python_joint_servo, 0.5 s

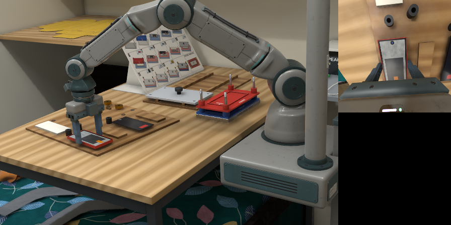R joints -35 48 -14 77 12 56 27, 607 278 870, 0 -1 -100, -14 -99 1, 70. Torso joints 480. Base. Camera -539 1342 1461, 58 -75 -33, -80 -59 -7
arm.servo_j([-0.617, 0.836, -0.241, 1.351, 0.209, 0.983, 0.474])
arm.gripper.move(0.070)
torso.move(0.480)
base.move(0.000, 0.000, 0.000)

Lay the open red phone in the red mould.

arm.servo_j([-0.517, 0.724, -0.207, 1.456, 0.158, 0.979, 0.233])
arm.gripper.move(0.060)
